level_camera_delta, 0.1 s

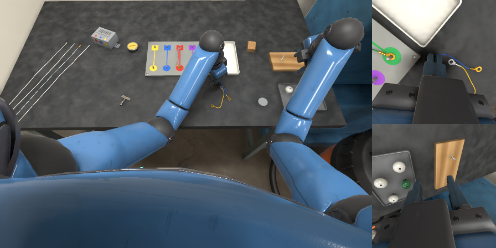R 421 516 473, 17 89 43, -18 -40 90, 50. L 129 627 481, 22 97 14, 52 0 -85, 3. Camera 642, 0 92 40, 100 0 0

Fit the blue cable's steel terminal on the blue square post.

R500500500 L500496501500500500497
